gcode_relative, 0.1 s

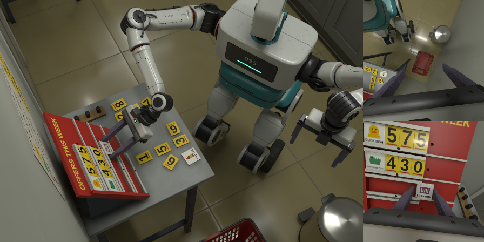R 657 -259 113, 72 -39 -58, -48 -88 0, 63. L 376 338 311, 0 0 -100, 0 100 0, 128. Camera 1073 293 1464, -42 -26 -87, -56 83 2

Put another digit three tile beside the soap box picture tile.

T1 G91 G1 X5.0 Y10.0 Z0.6
